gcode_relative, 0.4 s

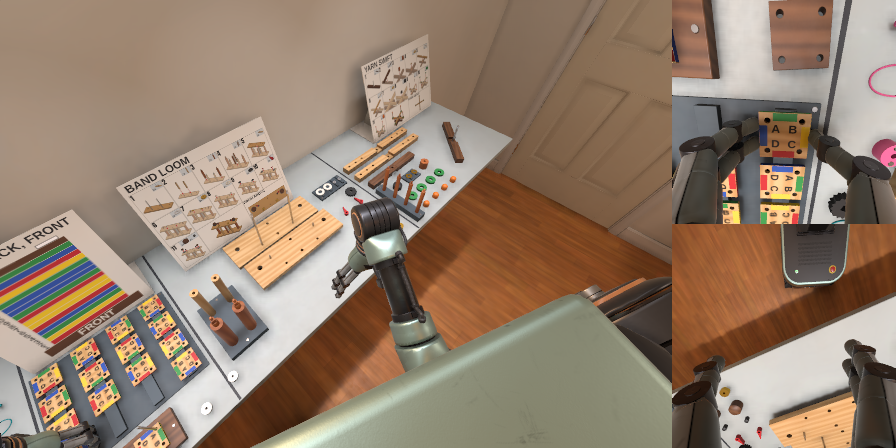R 393 -216 135, 0 0 -100, 0 100 0, 126, tips 0 -75 146, 12 74 147, -12 74 147. L 310 483 17, 0 0 -100, -38 93 0, 51, tips 0 34 146, 12 -34 147, -12 -33 147. Base. Camera 121 -27 787, 56 -23 -80, -38 -92 0

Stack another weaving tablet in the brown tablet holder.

T2 G91 G1 X1.0 Y-1.2 Z11.6 A0.0 B0.0 C0.0 S35.9
T2 M100 (index) 0.0 0.9 0.0
T2 M100 (middle) 0.0 1.0 0.0
